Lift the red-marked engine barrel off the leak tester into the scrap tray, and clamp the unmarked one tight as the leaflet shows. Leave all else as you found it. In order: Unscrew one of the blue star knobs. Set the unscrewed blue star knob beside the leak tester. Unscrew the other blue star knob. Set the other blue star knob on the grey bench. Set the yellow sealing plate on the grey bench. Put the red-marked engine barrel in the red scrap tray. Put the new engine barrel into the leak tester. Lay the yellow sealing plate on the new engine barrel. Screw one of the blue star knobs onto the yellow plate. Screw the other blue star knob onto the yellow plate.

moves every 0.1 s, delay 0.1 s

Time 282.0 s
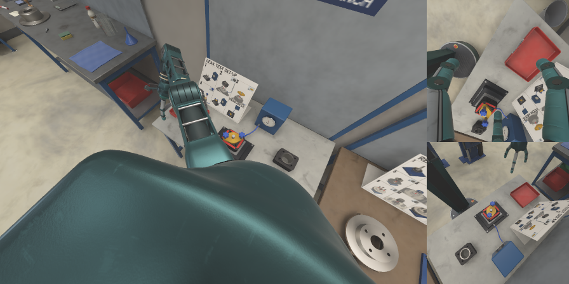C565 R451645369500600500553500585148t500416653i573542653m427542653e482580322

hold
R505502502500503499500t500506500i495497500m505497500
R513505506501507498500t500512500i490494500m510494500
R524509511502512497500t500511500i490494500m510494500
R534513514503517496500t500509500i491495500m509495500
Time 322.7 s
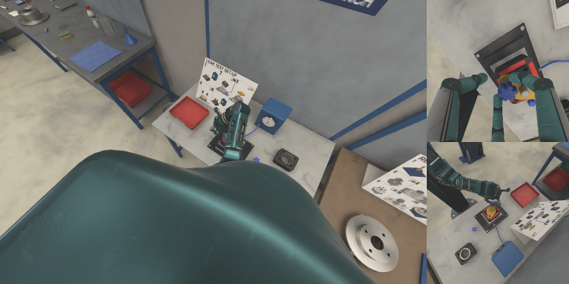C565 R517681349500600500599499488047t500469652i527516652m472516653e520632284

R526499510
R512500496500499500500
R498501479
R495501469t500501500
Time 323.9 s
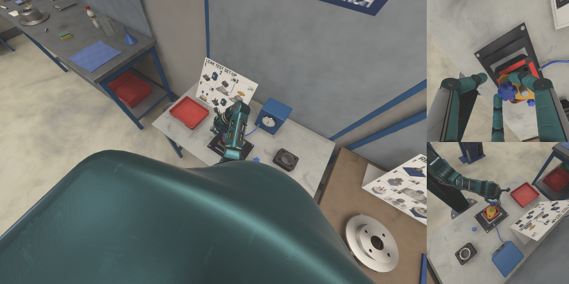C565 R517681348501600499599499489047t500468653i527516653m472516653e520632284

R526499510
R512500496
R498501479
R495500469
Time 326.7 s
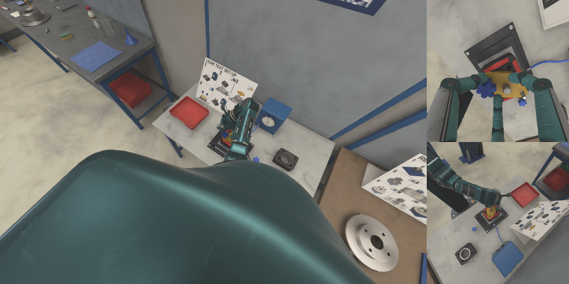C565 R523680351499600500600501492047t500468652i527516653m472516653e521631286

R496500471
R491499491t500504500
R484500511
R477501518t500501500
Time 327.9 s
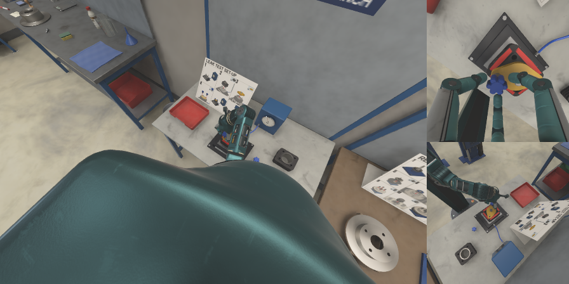C565 R520681347499600500591501459046t500469653i527516653m473516653e517636278

hold
hold
hold
R502500499
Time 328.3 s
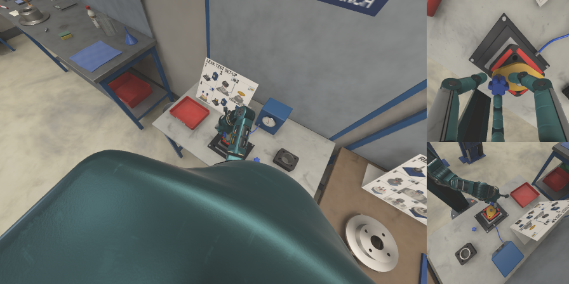C565 R520681347500600501591500458046t500468653i527516653m473516653e518636277

hold
R500500500
hold
hold
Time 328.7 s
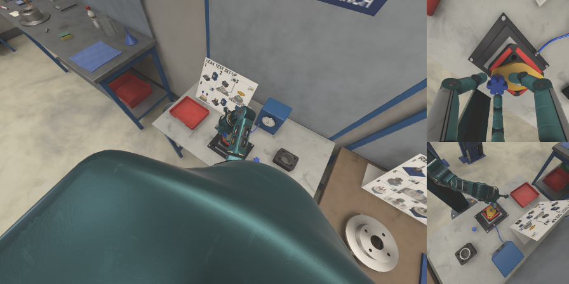C565 R520681347500600500591500459046t500468653i527516653m473516653e518636277

R501499500500503500500t500505500i497498500m504498500
R501499500500505500500t500510500i492495500m508495500
Rt500513500i490494500m510494500
R499501500500501500500t500504498i495497498m505497498
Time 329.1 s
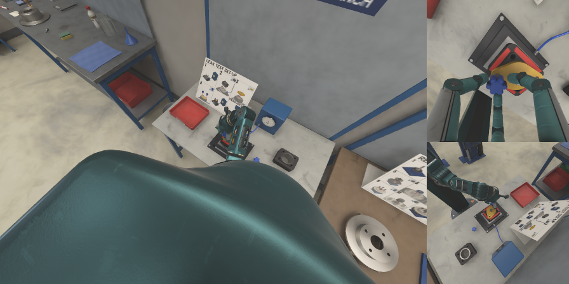C565 R520680347500600501589500455035t500474653i522513653m478513653e518636277

Rt500513493i485491491m515491491
Rt500524485i471483479m528484479
R501500499
R501499499500498500500t500523487i472484480m527484481
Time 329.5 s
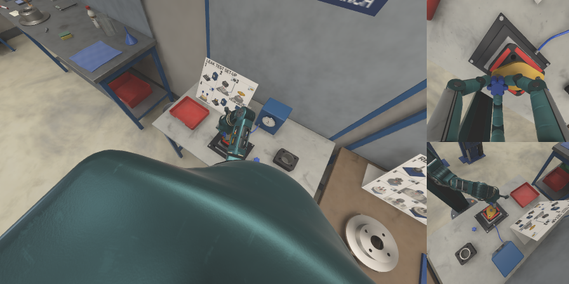C565 R520681347500600500589500454026t500478651i518510651m482510650e518636276

R501497498500485500500t500526486i469482477m530482478
R501495498500472500500t500528483i466480473m533481474
R501493499499467500500
R501492498499470500500
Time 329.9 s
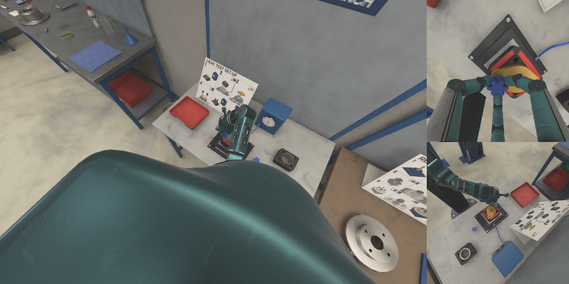C565 R520681346500600500598500480025t500479651i518510650m482510650e519634281

R501492498500481500500
hold
R500499499
hold
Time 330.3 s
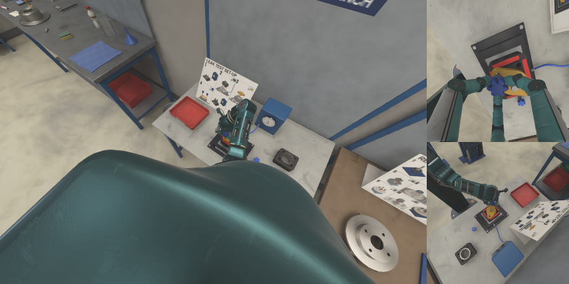C565 R520679347500600501600500503025t500479650i518510650m482510650e520632285

hold
R500494499500506500500t500525485i468482476m531482476
R500488499500511500500t500520490i474485483m525486483
R500485499500512500500t500518491i476486485m524487485
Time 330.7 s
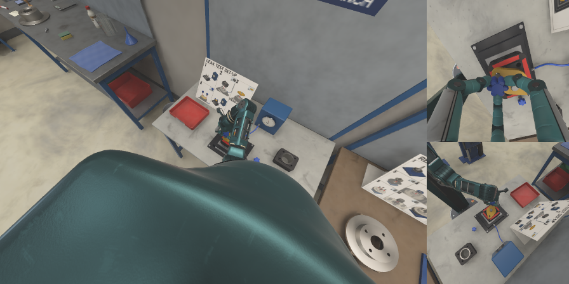C565 R520677347500600500600500497025t500479650i518510650m482510650e520632284

R500486500500510500500
R500491500t500521489i474485482m526485483
Rt500524487i471483479m529483479
Rt500527485i467481475m532482476
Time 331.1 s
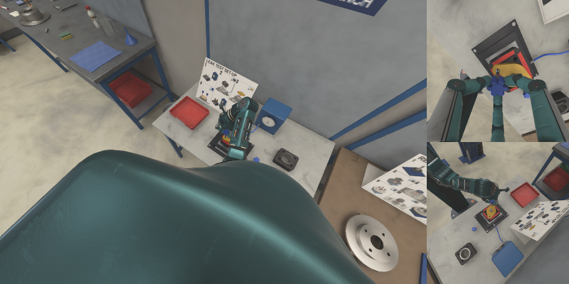C565 R520672347500600500599500486025t500479651i518510650m482510650e520633283

Rt500528484i466480473m534481474
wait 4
R499500501
hold
hold
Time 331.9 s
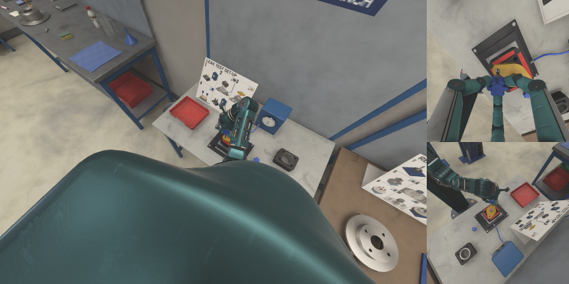C565 R520673347500600500599500486025t500479651i518510650m482510650e520633283

hold
R490503500500499500500
R479507500500496500500
R467511500500493500500
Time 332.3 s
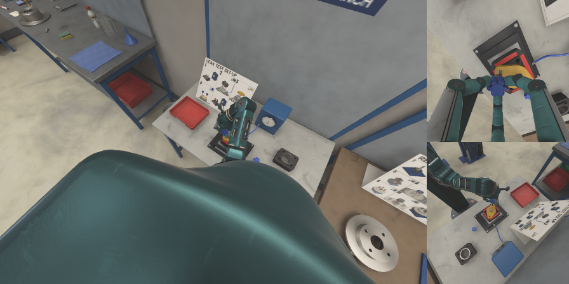C565 R515674347500600500599500489025t500479651i518510650m482510650e517633283

R458516500501491501500
R455523500501490501500t500525486i468482476m532482477
R457529499500489500500t500526485i467481475m532482475
R462534499500489500500t500527484i466481473m534481474
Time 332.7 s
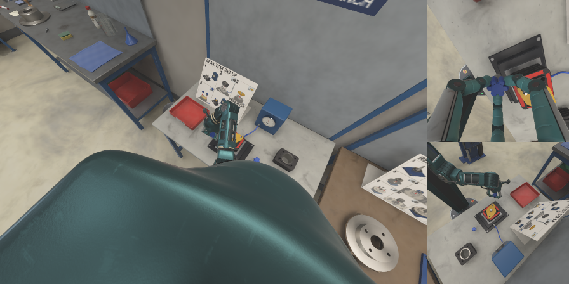C565 R497684347500600500600500504025t500479651i518510650m482510650e511634282

R466537500501490501500
R468539500501490501500
R470540500501489501500
R473538500501490501500
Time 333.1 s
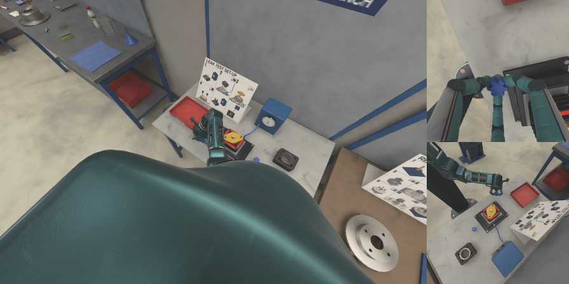C565 R482702347500600500598500520025t500479650i518510650m482510650e505633285

R477533501501492501500
R486525500
R494517500500498501500
R499512500
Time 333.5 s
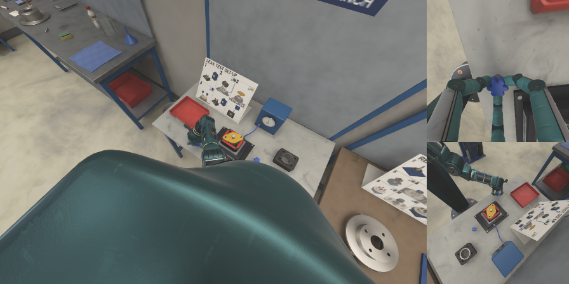C565 R475713347499600501596501528025t500479650i518510650m482510650e502628292

R500509500
R501505500t500525486i468482476m532482476
Rt500519490i474485482m526486483
R500501500t500521489i472484481m528485481
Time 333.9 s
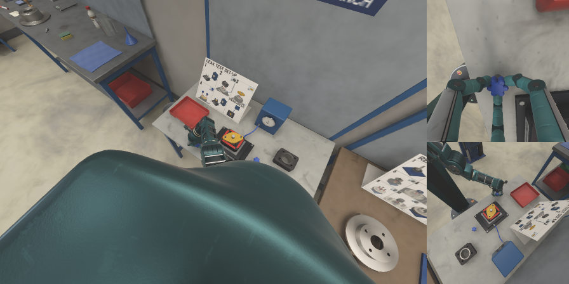C565 R475716347498600501596501528025t500479651i518510650m482510650e501627295

Rt500524486i469482476m531483477
Rt500527484i466481472m534481473
Rm534481473
Rt500521489i473485481m527485482
Rt500507497i490494495m510494495
Rt500499500i500500501m500500501
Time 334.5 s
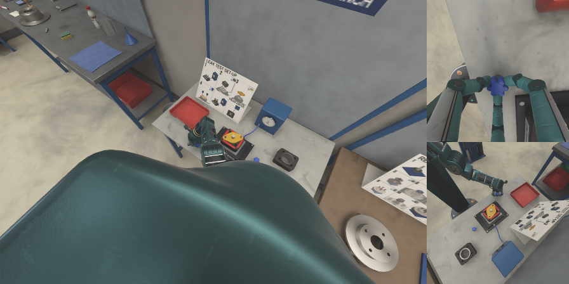C565 R475716347498600501596501528027t500477651i519511651m481511650e501626295

Rt500499500i501500500m499500500
Rt500499500i501501500m499501500
Rt500498500i501501500m499501500
Rt500494500i505503500m495503500
Rt500485501i513507501m487507501
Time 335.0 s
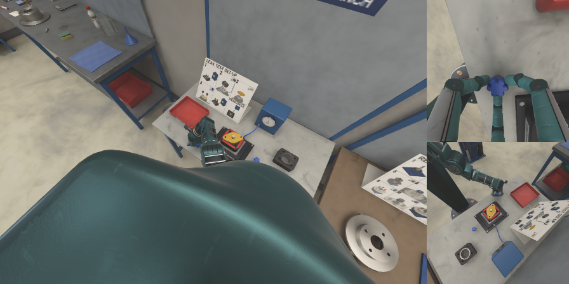C565 R475716347498600501596501528034t500474651i521512651m479512651e501626294

Rt500488501
Rt500493501m492505501
Ri503502501
R500499500
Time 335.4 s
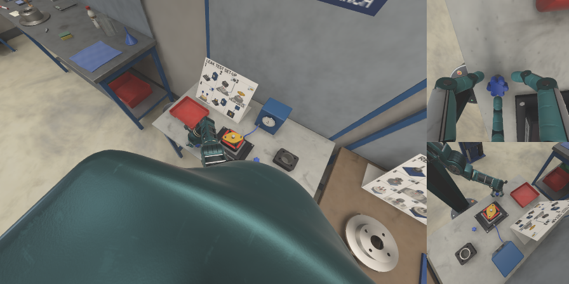C565 R475716347498600501596501528059t500462652i533519652m467519652e501626294

hold
hold
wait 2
R500498500
R501490500
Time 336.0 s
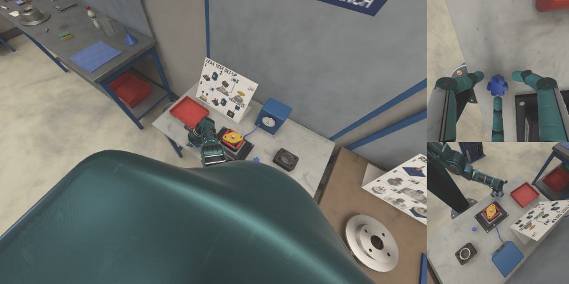C565 R475715347498600501596501528059t500462652i533519653m467519652e501627294

R504480500500501500500
R516469500500506500500
R530463499500510499500
R540460499500512499500
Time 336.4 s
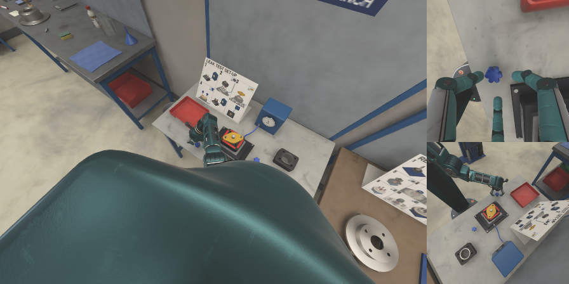C565 R482703347499600501598501520059t500462652i533519653m467519652e505633285

R544460500499513500500
R545463500499514500500
R547466501499514499500
R550470501499514499500
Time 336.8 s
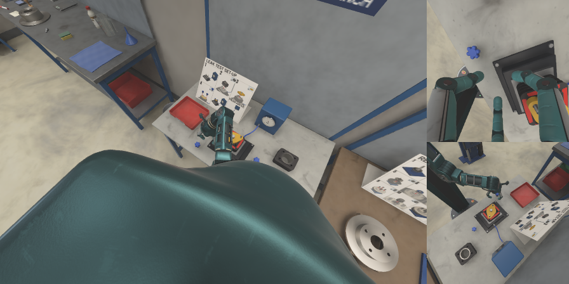C565 R502686347499600501600501500059t500462652i533519653m467519652e512635281

R553474500499513499500
R553480500499513499500
R551485501499512499500
R539490500499509499500
